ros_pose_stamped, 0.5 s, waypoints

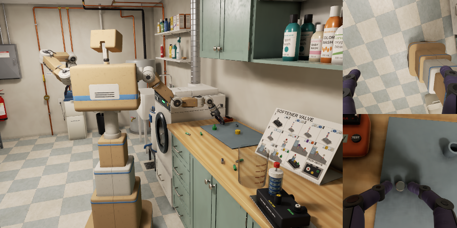R 218 -844 24, 17 -52 -84, -95 -33 0, 24, tips 0 -20 146, 0 20 146. L 365 367 275, 0 0 -100, 0 -100 0, 126, tips 0 75 146, 0 -74 147. Base. Camera -1768 -405 642, 97 -1 -26, -2 -100 -2
right_pose: {position: {x: 0.2180, y: -0.8440, z: 0.0245}, orientation: {x: 0.781, y: -0.556, z: 0.230, w: 0.167}}
right_gripper: {position: 0.0236}
right_thumb: {thumb_x: 0.0000, thumb_y: -0.0203, thumb_z: 0.1459}
right_index: {index_x: 0.0000, index_y: 0.0200, index_z: 0.1464}
left_pose: {position: {x: 0.3654, y: 0.3674, z: 0.2752}, orientation: {x: -1.000, y: 0.000, z: 0.001, w: 0.001}}
left_gripper: {position: 0.1261}
left_thumb: {thumb_x: 0.0000, thumb_y: 0.0746, thumb_z: 0.1460}
left_index: {index_x: 0.0000, index_y: -0.0740, index_z: 0.1466}
base: {forward: 0.0000, left: 0.0000, turn_left: 0.000}

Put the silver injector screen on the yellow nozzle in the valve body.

right_pose: {position: {x: 0.2180, y: -0.8442, z: 0.0246}, orientation: {x: 0.781, y: -0.556, z: 0.230, w: 0.167}}
right_gripper: {position: 0.0000}
right_thumb: {thumb_x: 0.0000, thumb_y: -0.0107, thumb_z: 0.1460}
right_index: {index_x: 0.0000, index_y: 0.0110, index_z: 0.1465}
left_pose: {position: {x: 0.3655, y: 0.3673, z: 0.2751}, orientation: {x: -1.000, y: 0.000, z: 0.001, w: 0.000}}
base: {forward: 0.0001, left: 0.0002, turn_left: 0.001}
